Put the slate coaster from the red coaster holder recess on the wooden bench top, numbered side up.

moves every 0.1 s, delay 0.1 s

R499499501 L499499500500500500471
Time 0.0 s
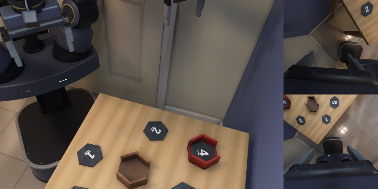C550 R446604370500600500411500455110e377564400 L537623440500600500411500455110e473561486

L499500493499502500500
L501503482498504499500
R498500500 L503505469497506499500
L505507458497507499500
L506509449496507499500
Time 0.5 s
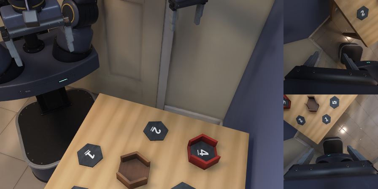C550 R446604370500600500411500455110e377564400 L539626425501600496407499463081e479563481

L506510446496506499500
L506510445496506499500
L506511444497507499500
L506512446497507499500
L506515446496507499500
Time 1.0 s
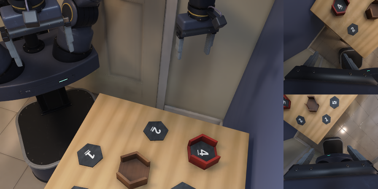C550 R446604370500600500411500455110e376564400 L543632395501600490403498475081e491571463

L506517447496506498500
L506519447496506498500
L505521448496507499500
L506524450496507499500
L506526449496507499500
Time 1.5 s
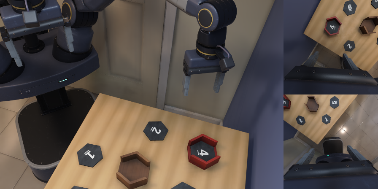C550 R446604370500600500411500455110e376564400 L547644367500599484401498487081e498585442

L506528451496506499500
L505528456496506498500
L504526461496507498500
L503520470496507499500
L502516479496506499500
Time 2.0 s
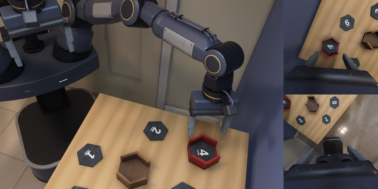C550 R446604370500600500411500455110e376564400 L549657348500598478400499498081e500611420

L501509489497505499500
L499502497
hold
hold
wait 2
L499501501e500497503
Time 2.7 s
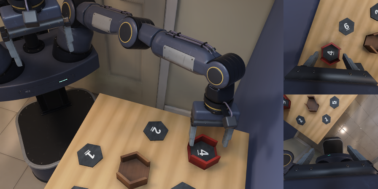C550 R446604370500600500411500455110e376564400 L550659345499597476400500503081e499619416

L499510501e504487510
L498521502500499500500e507483515
L497527503
L498525502
L499519501
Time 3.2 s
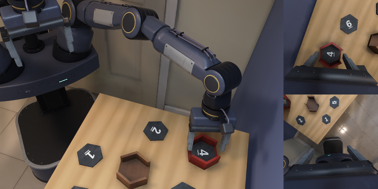C550 R446604370500600500411500455110e376564400 L549669345499597476400500502081e502613422

L499515501
L499508501
L498503501
hold
hold
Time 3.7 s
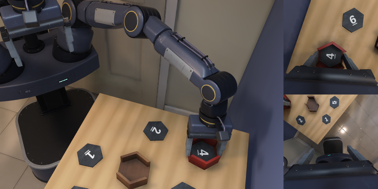C550 R446604370500600500411500455110e376564400 L550674345500597476400500502081e503613422

L499500500500500500460
L499500500500500500460
L499500500500500500460
L498500501500500500460
L498500501500500500490
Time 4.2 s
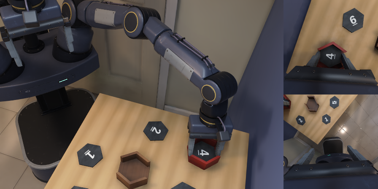C550 R446604370500600500411500455110e376564400 L550674345500597476400500502069e503614422

L498500501500500500490
L498499501500500500490
L498495501
L499488501
L499480500
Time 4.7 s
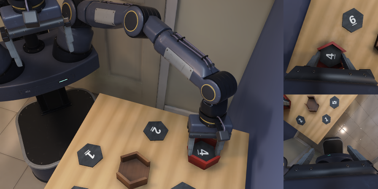C550 R446604370500600500411500455110e376564400 L550672345499597476400500502069e502613422

L498475501
L498474501
L499477501
L498487501
hold
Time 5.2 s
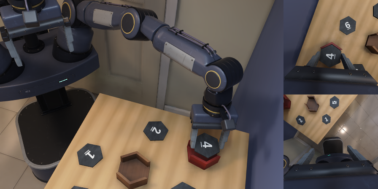C550 R446604370500600500411500455110e376564400 L550662345499597476400500502069e500614419

hold
hold
hold
L498498501
L497497502
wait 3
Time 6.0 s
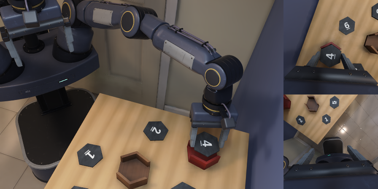C550 R446604370500600500411500455110e376564400 L549661345499597476400500502069e501612420

L488496503
L475493506
L463490509
L456493511
L450495512
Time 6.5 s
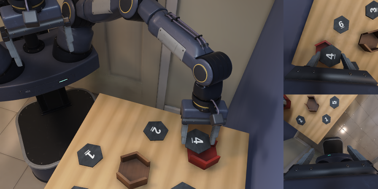C550 R446604370500600500411500455110e376564400 L539659347500597476400500501069e498594430

L447497512
L446499512
L446500513
L447499513
L446499513
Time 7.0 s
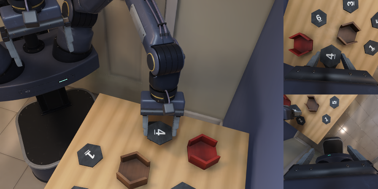C550 R446604370500600500411500455110e376564400 L511658353500597476400500501069e488577441

L447503512
L451509511
L464521508
L481531505
L493534502
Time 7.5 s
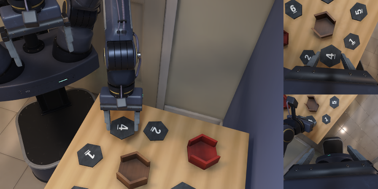C550 R446604370500600500411500455110e376564400 L488667358500597476400500502069e482573442

L498527501
L499519501
L499511501
L500505501
hold
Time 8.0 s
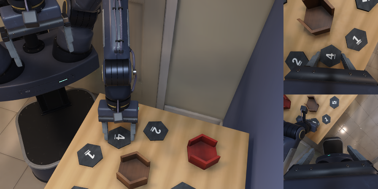C550 R446604370500600500411500455110e376564400 L487676358500597476400500502069e483575438

hold
L500501501500500500516
hold
hold
hold
L502500500
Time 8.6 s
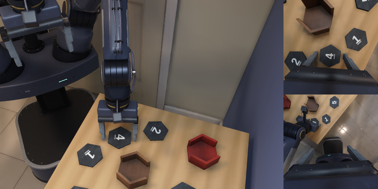C550 R446604370500600500411500455110e376564400 L487676359500597476400500502085e483575438

L501491500
L500478501
L499461501e499490516
L498451500
L499452500
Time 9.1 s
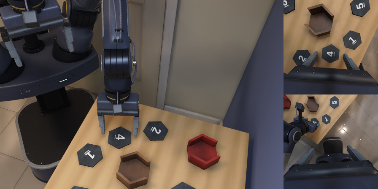C550 R446604370500600500411500455110e376564400 L487660358500597475400500502085e482572444

L499461501
L499477501
hold
L499498500
hold
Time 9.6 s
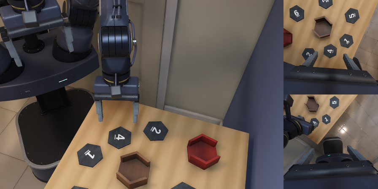C550 R446604370500600500411500455110e376564400 L487652359499597476400500502085e481569447

hold
hold
hold
hold
hold
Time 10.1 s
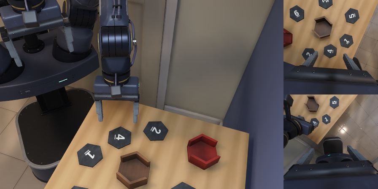C550 R446604370500600500411500455110e376564400 L487651359500597476400500502085e481569447

hold
hold
hold
hold
hold
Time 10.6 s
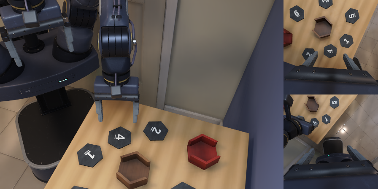C550 R446604370500600500411500455110e376564400 L487651359500597476400500502085e481569447

done
